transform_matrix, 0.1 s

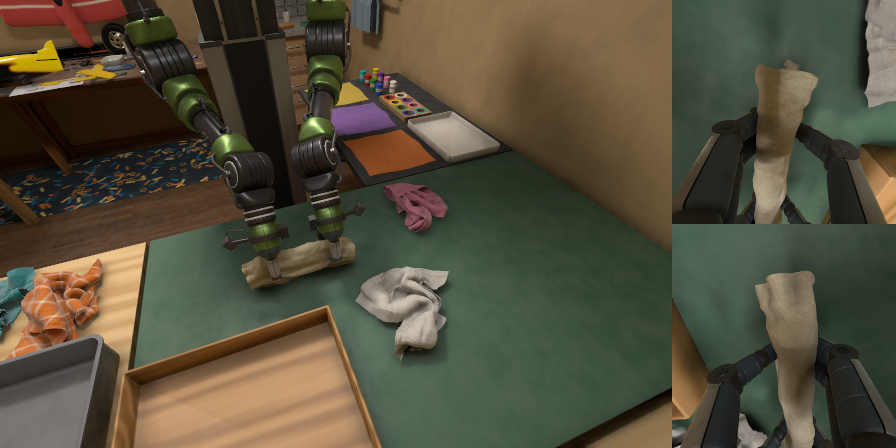R 536 -78 46, 0 0 -100, -100 1 0, 0, tips 0 -9 143, 12 8 145, -12 9 145. L 536 55 47, -1 0 -100, 100 1 -1, 0, tips 0 8 144, 12 -7 145, -12 -7 145. Base. Camera 986 -65 600, -68 21 -70, 32 95 -4
right matrix: -0.007 -1.000 -0.002 0.536 -1.000 0.007 0.000 -0.078 0.000 0.002 -1.000 0.046; gripper: 0.000; thumb: 0.000 -0.009 0.143; index: 0.012 0.008 0.145; middle: -0.012 0.009 0.145
left matrix: -0.013 1.000 -0.005 0.536 1.000 0.013 -0.003 0.055 -0.003 -0.005 -1.000 0.047; gripper: 0.000; thumb: 0.000 0.008 0.144; index: 0.012 -0.007 0.145; middle: -0.012 -0.007 0.145
base: 0.000 0.000 0.000

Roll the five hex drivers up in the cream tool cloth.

right matrix: -0.008 -1.000 -0.002 0.549 -1.000 0.008 -0.001 -0.079 0.001 0.002 -1.000 0.045; thumb: 0.000 -0.002 0.140; index: 0.012 0.004 0.143; middle: -0.012 0.002 0.142
left matrix: -0.012 1.000 -0.004 0.549 1.000 0.012 -0.003 0.055 -0.003 -0.004 -1.000 0.045; thumb: 0.000 0.000 0.140; index: 0.012 -0.001 0.143; middle: -0.012 -0.001 0.143
